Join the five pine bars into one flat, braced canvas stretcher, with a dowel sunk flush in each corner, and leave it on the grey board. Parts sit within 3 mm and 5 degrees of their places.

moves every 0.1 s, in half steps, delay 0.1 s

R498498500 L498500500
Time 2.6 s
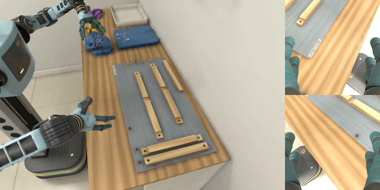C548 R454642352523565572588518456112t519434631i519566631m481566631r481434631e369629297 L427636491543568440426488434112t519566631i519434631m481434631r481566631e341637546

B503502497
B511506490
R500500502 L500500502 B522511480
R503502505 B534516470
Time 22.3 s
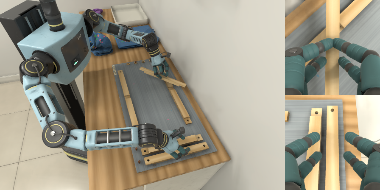C548 R540676336568571518525500403037t519473631i519527631m481527631r481474631e426641330 L530678448544584467455489411000t519506627i519495626m481483631r481517631e470657529

L458498458493450505500t500507503i500490504m500504499r500496499
L458498458493450505500t500507503i500490503r500497499
L458498458493450505500m500504499e517514442
L458498458493450503500t500499499i500501499m500509497r500491497e526496446
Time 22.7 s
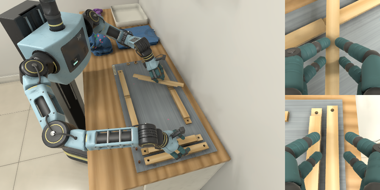C548 R540676336568571518525500403037t519473631i519527631m481527631r481474631e426641330 L525678442549584476478485404008t519512630i519487629m481482631r481518631e471661522

L458498458493450503500t500493497i500510496m500515494r500485494e534482450
L458500460493450503500t500490496i500515494m500520492r500480492e534476448
L459508462493452505500t500491496i500513494m500521491r500479491e530480447
L463520465495456505500t500496498i500507497m500519492r500481492e524486450
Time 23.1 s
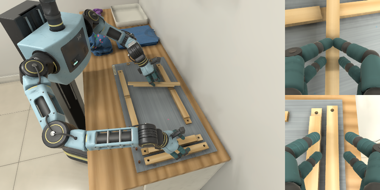C548 R540676336568571518525500403037t519473631i519527631m481527631r481474631e426641329 L518679435553584487506481402000t519507628i519494626m481483631r481517631e475660514

L471536473495466503500t500502501i500498501m500510496r500489496e516490465
L481544483498476502500t500507503i500491504m500503499r500497499e510490482
L490536492i500491503e506492493
L494522499t500503501i500495502m500507498r500494498
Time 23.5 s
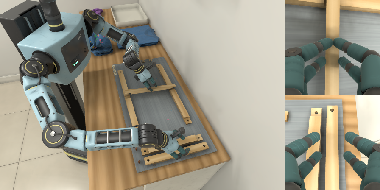C548 R540676336568571518525500403037t519473631i519527631m481527631r481474631e426641329 L514684431553584495524480405004t519510629i519491628m481482631r481518631e478658507

Lt500496498i500505498m500513496r500488496
Lt500491496i500513495m500519493r500481493
Lt500491496i500514494m500520492r500480492
Lt500495498i500509496m500519492r500481492
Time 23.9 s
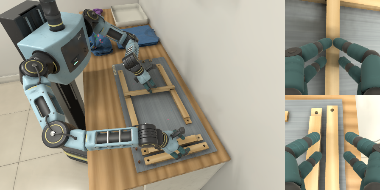C548 R540676336568571518525500403037t519473631i519527631m481527631r481474631e426641330 L514686430553585496525479405000t519507628i519494627m481483631r481518631e478657507

L498502500501500496500t500500501i500501499m500513495r500487495
L498508498502500490500t500507503i500491503m500503499r500497499e505496497
L497512497503500488500t500506502e507492497
L498514500t500504501i500494502m500506498r500494498e508488500
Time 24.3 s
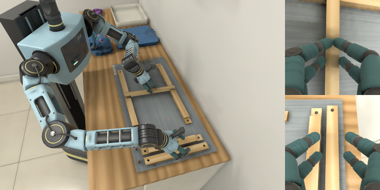C548 R540676336568571518525500403037t519473631i519527631m481527631r481474631e426641330 L514687430555583496525479405003t519510629i519491628m481482631r481518631e479657507

L498512502t500497499i500503499m500512496r500489496e507488504
L499510504t500492496i500511495m500518493r500482493e507486504
L497508505t500490495i500515493m500521491r500479491e509484506
L496506507t500493497i500511495r500480492e508484508
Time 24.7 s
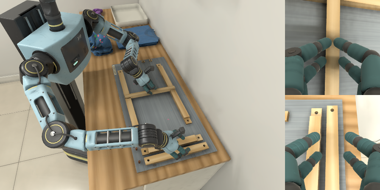C548 R540676336568571518525500403037t519473631i519527631m481527631r481474631e426641329 L514689430558582497524479405000t519507628i519493627m481483631r481517630e480656507

L496504507506500501500t500499500i500502499m500515494r500485494e513480499
L498502502516500503500t500506503i500492503m500505499r500495499e519472478
L498502498527500506500t500507502i500491503m500503499r500496499e526462457
L500502492533500509500t500505502i500492503r500496499e529454443
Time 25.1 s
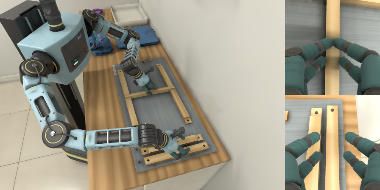C548 R540676336568571518525500403037t519473631i519527631m481527631r481474631e426641329 L513690430557582502524486404005t519511629i519490628m481482631r481518631e483651505

L501500494529500509500t500498500i500501500m500510497r500490497e524458448
L501498496519500506500t500492497i500511496m500517493r500483493
Lt500488494i500518491m500524489r500476489
Lt500492496i500513494m500522491r500479491
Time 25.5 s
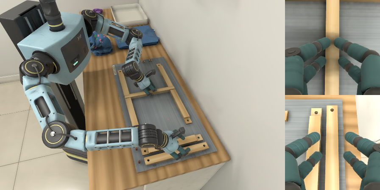C548 R540676336568571518525500403037t519473631i519527631m481527631r481474631e426641329 L513690430553584513525500403000t519507627i519494627m481482631r481517630e486646499

Lt500498500i500503499m500516494r500484494
Lt500506502i500493502m500506498r500495498
Lt500507503i500491503m500504499r500497499
Lt500506502
L499500504t500499500i500500501m500510497r500491497
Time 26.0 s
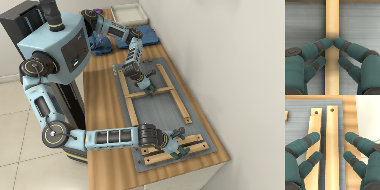C548 R540676336568571518525500403037t519473631i519527631m481527631r481474631e426641329 L513690430553584514525500403004t519510629i519490628m481482631r481518631e486646499

Lt500492497i500510496m500517493r500483494
Lt500488495i500517493m500523490r500478491
L500500502t500492496i500513494m500521491r500479491
Lt500499499i500504498m500516494r500484494
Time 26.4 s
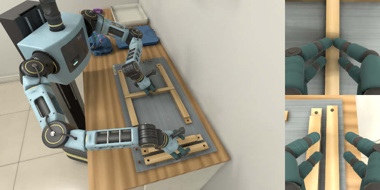C548 R540676336568571518525500403037t519473631i519527631m481527631r481474631e426641329 L514690430553584514525500403000t519506628i519494627m481483631r481517631e486646499

Lt500509503i500491504m500503500r500497500
Lt500509504m500504501r500496501
Lt500507503m500505500
L500502502m500506499r500494499
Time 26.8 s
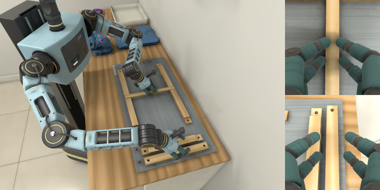C548 R540676336568571518525500403037t519473631i519527631m481527631r481474631e426641329 L514691430553584514525500403009t519514630i519488630m481482632r481518632e486646499

L500504502t500507500i500491501m500500499r500500499e502494498
L500506502t500517500i500482501m500487499r500513499e506486499
Lm500485498r500516498e506484499
Li500488500m500486499
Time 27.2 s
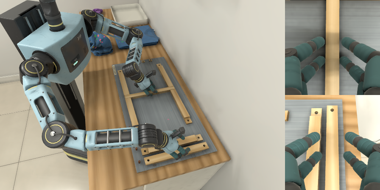C548 R540676336568571518525500403037t519473631i519527631m481527631r481474631e426641329 L514691430553584514525500403038t519528631i519474631m481474632r481526632e486644499

L499500504m500494499r500506499
hold
hold
hold
R497516503 L500488502e505488497
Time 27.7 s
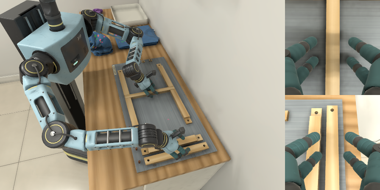C548 R540676336568571518525500403037t519473631i519527631m481527631r481474631e426641329 L514692430553584514525500403047t519532631i519468631m481468631r481533631e487644499

R497534503 L500476502e509476498
R497548503500502500500 L500464502e513462497
R500548502 L498456502e515452497
R499534504 L498446502e515446495
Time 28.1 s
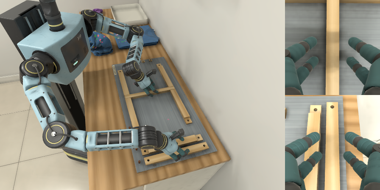C548 R540681336568571518525500403037t519473631i519527631m481527631r481474631e426642330 L514689430553584514525500403047t519532631i519468631m481468631r481533631e488641499

L498440502e515440497
R498506502 L500444502e513442499
R498500502 L500452502e509454498
L500468502e505472497
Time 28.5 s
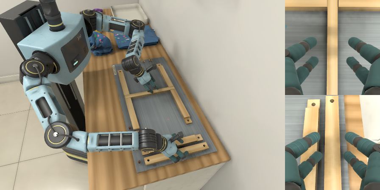C548 R540685336568571517525500403037t519473631i519527631m481527631r481474631e426644331 L514680430553583513524500403047t519532631i519468631m481468631r481533631e490632499

hold
hold
hold
hold
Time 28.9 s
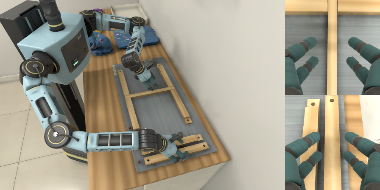C548 R540685336568571517525500403037t519473631i519527631m481527631r481474631e426644331 L514676430553584514525500403047t519532631i519468631m481468631r481533631e491628499

hold
R500508500
R500518500
R500522500
R500522500
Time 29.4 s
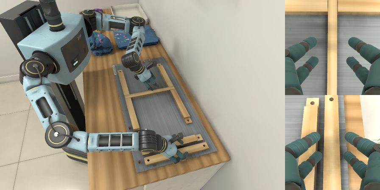C548 R540687336568571517525500403037t519473631i519527631m481527631r481474631e426644331 L514676430553584514525500403047t519532631i519468631m481468631r481533631e491628499

hold
R500508502
R498502500
R499500496
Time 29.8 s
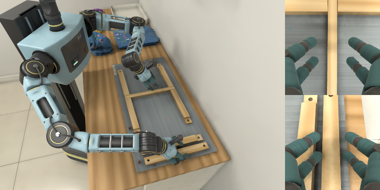C548 R541690335568571517525500403037t519473631i519527631m481527631r481473631e426645332 L514676430553584514525500403047t519532631i519468631m481468631r481533631e491628499

R500498492
R502498490
R502498490
R502498490
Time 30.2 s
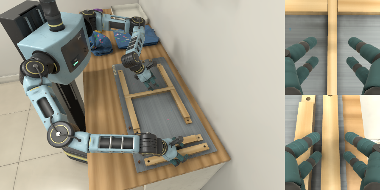C548 R541690334568571518525500403037t519473631i519527631m481527631r481473631e427645332 L514676430553584514525500403047t519532631i519468631m481468631r481533631e491628499

Rr500500499
R498496498
R497492503
R496484507
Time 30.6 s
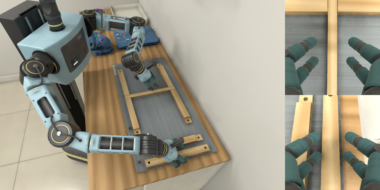C548 R541690333568571517525500403037t519473631i519527631m481527631r481473631e427645333 L514676430553584514525500403047t519532631i519468631m481468631r481533631e491628499

R496476509
R495470511
R496476507
hold
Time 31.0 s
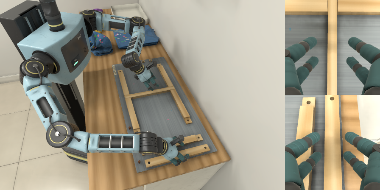C548 R541686334568571517525500403037t519473631i519527631m481527631r481473631e427644332 L514676430553584514525500403047t519532631i519468631m481468631r481533631e491628499

hold
hold
Rr500500501
hold
hold
hold
R499496504
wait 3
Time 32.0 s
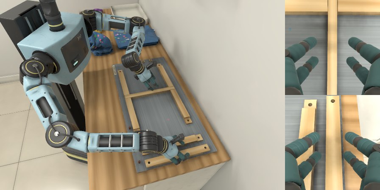C548 R541685334568571517525500403037t519473631i519527631m481527631r481473631e427643331 L514676430553584514525500403047t519532631i519468631m481468631r481533631e491628499

R498502500
R499508496
R499514496
R498516498
R498518502
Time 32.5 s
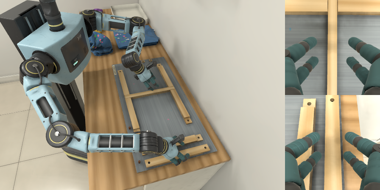C548 R541687333568571517525500403037t519473631i519527631m481527631r481473631e427644332 L514676430553584514525500403047t519532631i519468631m481468631r481533631e491628499

R498518502t500505500i500495500m500495500r500506500
R498518502
R498514502t500505500m500494500r500506500
R498510502t500505500i500495501m500494500r500501500
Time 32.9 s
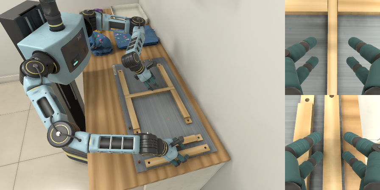C548 R541689333568571517525500403031t519477631i519524631m481524631r481476632e427645332 L514676430553584514525500403047t519532631i519468631m481468631r481533631e491628499

Rt500504500i500496501m500499500
Rt500502500i500498500m500496499r500505499
Rt500506497i500490496m500488495r500515495
Rt500511495i500483492m500480492r500522492
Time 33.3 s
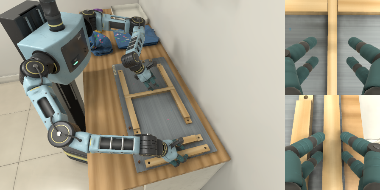C548 R541691333568571517525500403022t519481631i519520632m481522632r481476632e427645333 L514676430553584514525500403047t519532631i519468631m481468631r481533631e491628499

R499496504i500484493m500480492r500522492
R499486504t500506498i500491496m500481493r500520493
R497474503t500501500i500498500m500482494r500519493
R497454503t500498501i500502501m500484494r500517494
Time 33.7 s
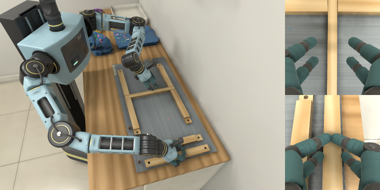C548 R541691333568571517525500403000t519491627i519505625m481521631r481478631e427645333 L514676430553584514525500403047t519532631i519468631m481468631r481533631e491628499

R494440509t500491504i500512506m500496500r500504500
R485436538i500512505m500495500r500505500
R476440570r500506500
R465460601m500493500r500508499
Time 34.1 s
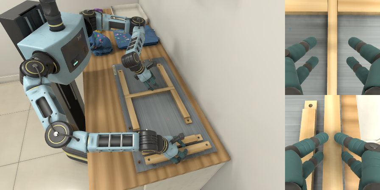C548 R541683335568571517524500403012t519485630i519513629m481522632r481478632e426643331 L514676430553584514525500403047t519532631i519468631m481468631r481533631e491628499

R461478618m500492499r500509498
R457492628m500491498r500509498
R457498630m500490497r500510497
R457508626m500489497r500511497
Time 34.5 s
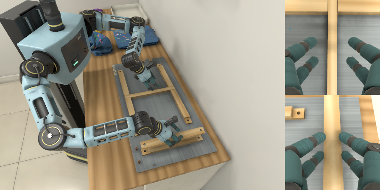C548 R534678354568571517524499403019t519482631i519517631m481522633r481478632e421643328 L514676430553584514525500403047t519532631i519468631m481468631r481533631e491628499

R460518614m500489497
R471532584m500488496r500512496
R482542551m500487496r500513496
R490534524
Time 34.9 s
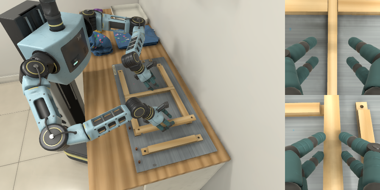C548 R529681371568571517524500403019t519482631i519517631m481522632r481478632e421646329 L514676430553584514525500403047t519532631i519468631m481468631r481533631e491628499

Rm500486495r500514495
R497506503m500485495r500515495
hold
Rm500484494r500516494
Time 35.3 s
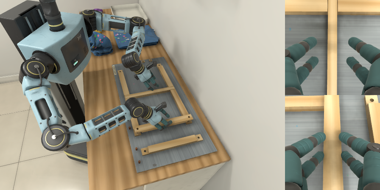C548 R528685372568571517524500403019t519482631i519517631m481522632r481479632e421647330 L514676430553584514525500403047t519532631i519468631m481468631r481533631e491628499

Rm500483494r500517494
R498502500
R498508498m500482493r500518493
R498514498498500498500m500481493
R498514498r500519493
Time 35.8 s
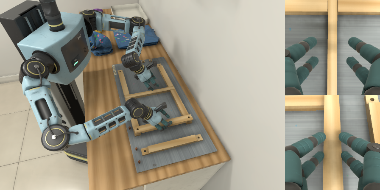C548 R528686372568571517525500403019t519482631i519517631m481521632r481479632e421647330 L514676430553584514525500403047t519532631i519468631m481468631r481533631e491628499

R498512500m500480492r500520492
R498510502500500500500
R498510502m500479491r500521492
R498508502r500522492
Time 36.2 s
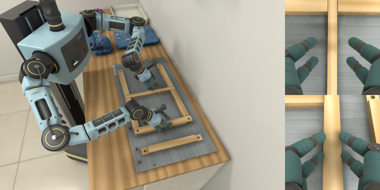C548 R528689372569571517525500403019t519482631i519517631m481521632r481479632e421648330 L514676430553584514525500403047t519532631i519468631m481468631r481533631e491628499

R498506502m500478491
Rm500477491r500523491
hold
Rm500476490r500524490
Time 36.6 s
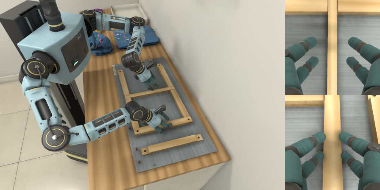C548 R528690372569571517525500403019t519482631i519517631m481521632r481479632e420649330 L514676430553584514525500403047t519532631i519468631m481468631r481533631e491628499

hold
Rm500475490r500525490
Rr500526490
R497500503m500474489r500526489
R497504505m500473489r500527489
hold
R499504504m500472489r500528488
R500504502m500472488
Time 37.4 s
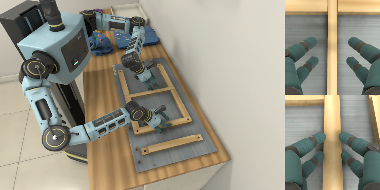C548 R528690372569571517525500403019t519482631i519517631m481521632r481479632e420649330 L514676430553584514525500403047t519532631i519468631m481468631r481533631e491628499

Rt500493500i500507500m500478490r500522490
R498502502t500482500i500519500m500490494r500510494
R500502502t500483500m500493494r500507494
Ri500513500m500495496r500505495
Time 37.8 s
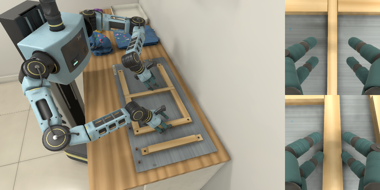C548 R528691372569571517525500403046t519468631i519530631m481522630r481478630e421649331 L514676430553584514525500403047t519532631i519468631m481468631r481533631e491628499

Rm500498497r500503497
Rm500500499r500500498
Rm500502500r500498500
Rm500504501r500495501
Rm500506501r500493501
